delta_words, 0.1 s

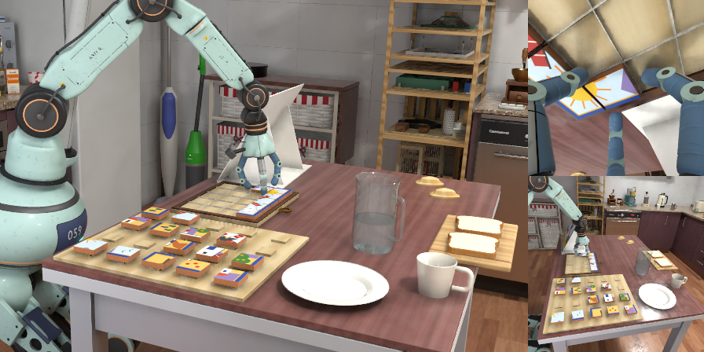R 12 494 1742, 13 99 8, -14 -7 99, 66, tips 0 -42 147, 34 20 147, -36 21 147. Base. Camera 527, 1 26 97, 100 -4 0

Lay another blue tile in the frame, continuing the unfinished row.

R up 4 open 1t500500500i501500500m500499500
